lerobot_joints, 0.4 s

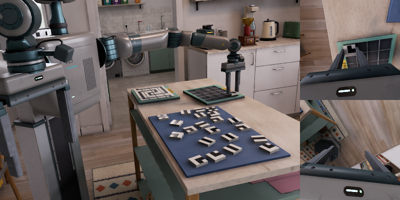R joints -7 114 17 123 -65 85 -143, 397 -450 259, 0 0 -100, 0 -100 0, 128. L joints 96 71 -110 58 -81 79 -57, 540 748 46, 0 0 -100, -68 -74 0, 47. Torso joints 658. Base. Camera 817 -776 509, -45 84 -31, 89 45 -7
{"right_j1.pos": -6.9, "right_j2.pos": 113.9, "right_j3.pos": 16.7, "right_j4.pos": 122.9, "right_j5.pos": -65.0, "right_j6.pos": 85.0, "right_j7.pos": -143.4, "right_grip.pos": 100, "left_j1.pos": 95.5, "left_j2.pos": 71.2, "left_j3.pos": -109.8, "left_j4.pos": 58.4, "left_j5.pos": -80.9, "left_j6.pos": 79.1, "left_j7.pos": -56.6, "left_grip.pos": 37, "t1.pos": 658.0, "forward.pos": 0.0, "left.pos": 0.0, "turn_left.pos": 0.0}

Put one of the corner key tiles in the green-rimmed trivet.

{"right_j1.pos": -6.9, "right_j2.pos": 113.9, "right_j3.pos": 16.7, "right_j4.pos": 122.9, "right_j5.pos": -65.0, "right_j6.pos": 85.0, "right_j7.pos": -143.4, "right_grip.pos": 100, "left_j1.pos": 94.0, "left_j2.pos": 70.9, "left_j3.pos": -109.8, "left_j4.pos": 58.0, "left_j5.pos": -80.4, "left_j6.pos": 77.6, "left_j7.pos": -56.8, "left_grip.pos": 29, "t1.pos": 658.0, "forward.pos": 0.0, "left.pos": 0.0, "turn_left.pos": 0.0}
